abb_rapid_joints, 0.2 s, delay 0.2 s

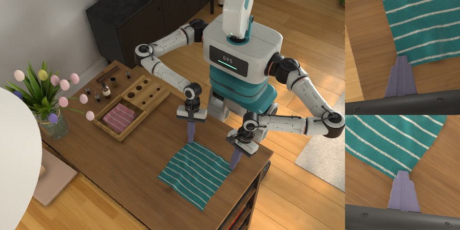R joints 95 19 -96 109 -106 76 -112, 454 11 957, 32 15 -93, 42 -91 0, 0. L joints 91 64 -92 125 73 -77 57, 455 244 957, 35 -5 -94, -13 -99 0, 0. Torso joints 379. Base. Camera 1119 608 2344, -42 -44 -80, -63 77 -9
T_ROB_R: MoveAbsJ [95.1,19.3,-96.2,109.2,-106.3,76.0,-112.0], vmax, fine, tool0;
T_ROB_R: g_MoveTo 0.0;
T_ROB_L: MoveAbsJ [91.2,63.7,-92.3,125.3,72.8,-76.9,56.6], vmax, fine, tool0;
T_ROB_L: g_MoveTo 0.0;
Set_torso [378.6];
Set_base [0.0,0.0,0.0];

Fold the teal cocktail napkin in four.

T_ROB_R: MoveAbsJ [96.6,19.2,-94.8,108.9,-103.5,77.7,-112.2], vmax, fine, tool0;
T_ROB_L: MoveAbsJ [92.8,63.5,-90.9,124.9,75.8,-78.9,55.2], vmax, fine, tool0;
